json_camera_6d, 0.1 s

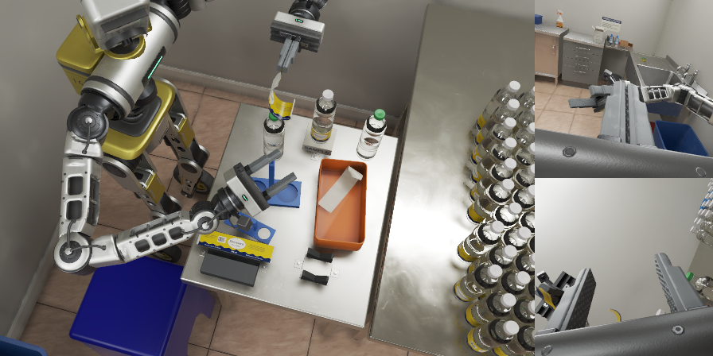R 35 -26 1129, 84 -54 -5, 49 71 50, 60. L 35 -242 1099, -33 85 -41, -95 -30 14, 1. Base. Camera 1393, 0 -43 -90
{"right": {"position": [0.035, -0.026, 1.129], "rotation": [0.231, 0.441, -0.867, 0.495, 0.714, 0.495], "gripper": 0.060}, "left": {"position": [0.035, -0.242, 1.099], "rotation": [0.005, -0.429, -0.904, -0.946, -0.296, 0.135], "gripper": 0.001}, "base": [0.000, 0.000, 0.000]}

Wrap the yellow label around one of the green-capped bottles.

{"right": {"position": [0.022, -0.058, 1.115], "rotation": [0.221, 0.190, -0.956, 0.660, 0.692, 0.290], "gripper": 0.060}, "left": {"position": [0.030, -0.227, 1.111], "rotation": [0.005, -0.428, -0.904, -0.934, -0.325, 0.149], "gripper": 0.000}, "base": [0.000, 0.000, 0.000]}
